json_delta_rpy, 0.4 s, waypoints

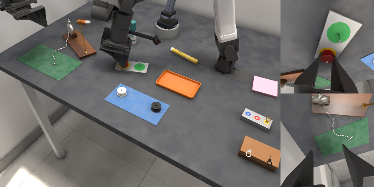R 399 -297 127, 1 2 -100, 3 100 2, 75. L 287 9 21, 16 -23 -96, 81 59 -1, 29. Camera 753 461 540, -53 -43 -73, -63 78 0

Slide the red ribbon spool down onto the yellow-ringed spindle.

{"right": {"position": {"x": 0.0, "y": 0.1, "z": 0.0}}, "left": {"position": {"x": -3.5, "y": -2.2, "z": 3.3}, "rotation": {"roll": 0.1, "pitch": 0.7, "yaw": -0.2}, "grip": 0.62}}
